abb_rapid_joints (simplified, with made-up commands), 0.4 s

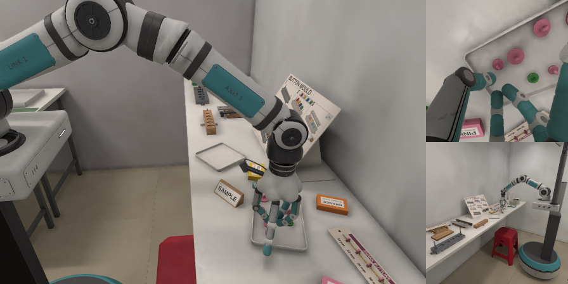R joints 11 57 70 0 54 -1, 716 -123 867, 0 0 -100, 98 -18 0, 14, tips 0 -16 146, 113 -36 129, 9 12 146, -9 12 147, -113 -36 129. Torso joints 700. Base. Camera 484 -604 1366, 13 87 -48, 99 -15 0
MoveAbsJ [10.7,56.6,69.6,0.2,53.6,-0.7], v10, fine, tool0;
g_MoveTo 14.4;
Set_thumb [0.0,-15.7,146.3];
Set_index [112.7,-36.4,129.3];
Set_middle [8.9,12.0,146.5];
Set_ring [-8.8,12.1,146.5];
Set_little [-112.7,-36.4,129.3];
Set_torso [699.6];
Set_base [0.0,0.0,0.0];

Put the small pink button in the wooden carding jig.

MoveAbsJ [10.3,57.7,70.6,0.1,51.7,-2.2], v50, fine, tool0;
g_MoveTo 14.8;
Set_thumb [0.0,-16.5,145.6];
Set_index [112.8,-36.4,129.2];
Set_middle [9.0,12.3,146.7];
Set_ring [-9.2,12.1,146.5];
Set_little [-112.8,-36.4,129.2];
Set_base [0.0,0.1,0.0];
